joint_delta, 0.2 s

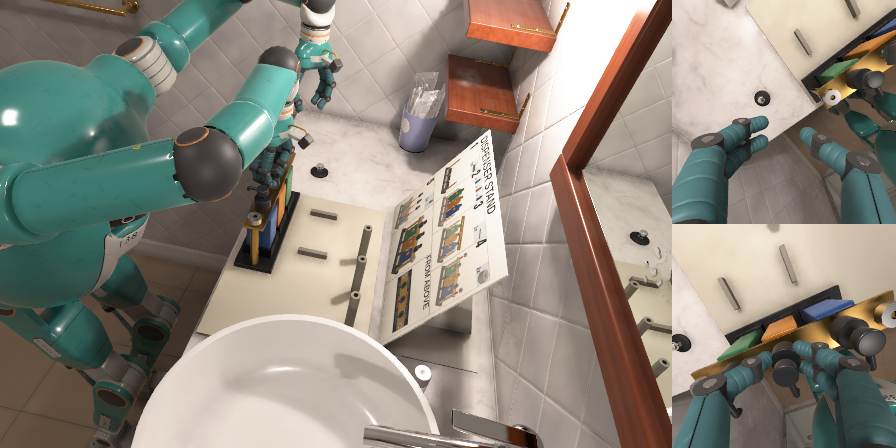R joints 133 23 -78 87 -69 89 23, 388 125 156, 0 -1 -100, -35 -94 1, 21, tips 0 -20 144, 12 17 145, -12 20 146. L joints 134 97 -86 113 -64 100 -84, 413 321 226, 1 -1 -100, -64 -77 0, 34, tips 0 26 145, 12 -25 147, -12 -25 146. Torso joints 414. Base. Camera 583 -647 773, -5 73 -68, 98 18 12

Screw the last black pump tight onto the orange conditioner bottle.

R505501493499506494571485t500529485i500478491m500474489 L500500500500500500500499t500500500i500500500m500500500 B500500500
